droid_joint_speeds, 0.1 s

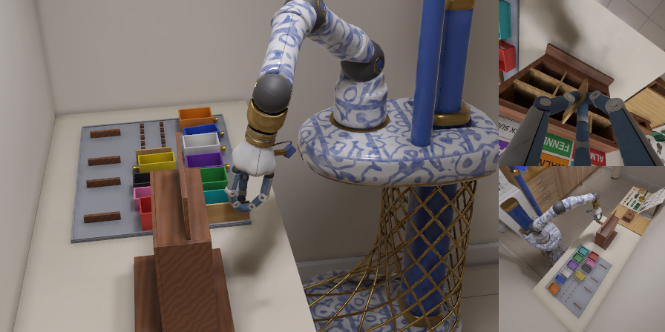R joints -41 48 34 63 -40 72 -13, 429 494 1030, 26 0 -97, 1 100 0, 0, tips 0 -11 147, 6 3 146, -5 4 145. Torso joints 558. Base. Camera 543 1784 1871, -9 -86 -50, -99 12 -3

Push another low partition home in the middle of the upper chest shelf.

[0.00, 0.00, 0.00, 0.00, 0.00, 0.00, 0.00, 0.86, 0.000, 0.012, 0.002, 0.013, 0.008, 0.011, 0.000, 0.000, 0.000, 0.000, 0.000, 0.000, 0.00]
